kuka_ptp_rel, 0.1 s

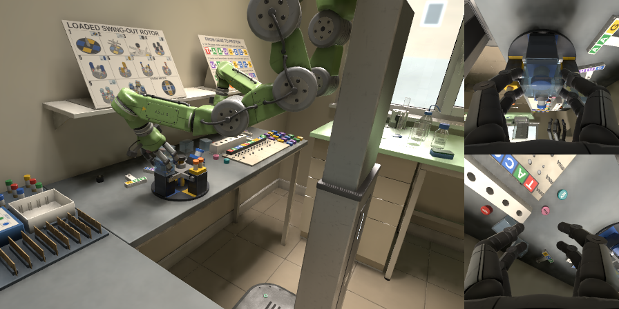R joints 6 1 51 56 54 -133 -88, 552 -224 163, 6 8 -100, -68 73 2, 53, tips 19 -35 146, 18 34 147, -18 34 147, -18 -35 147. L joints 20 -23 71 48 78 -132 -146, 449 203 133, 0 -51 -86, 100 0 1, 57, tips 18 36 146, 18 -37 146, -18 -37 146, -18 37 146. Torso joints 810. Base. Camera -255 838 527, 52 -78 -35, -82 -58 7

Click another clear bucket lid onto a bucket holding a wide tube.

R: PTP_REL {A1 0.85, A2 0.03, A3 -1.52, A4 0.67, A5 -2.27, A6 5.00, A7 2.23}
R: GRIP(55.5)
L: PTP_REL {A1 -0.02, A2 -0.22, A3 0.50, A4 -0.03, A5 0.27, A6 -0.36, A7 0.38}
L: GRIP(62.9)
L: SET_thumb({thumb_x -0.1, thumb_y 4.3, thumb_z 0.0})
L: SET_index({index_x 0.0, index_y -4.3, index_z 0.0})
L: SET_middle({middle_x 0.0, middle_y -4.3, middle_z 0.0})
L: SET_ring({ring_x 0.0, ring_y 4.7, ring_z 0.0})
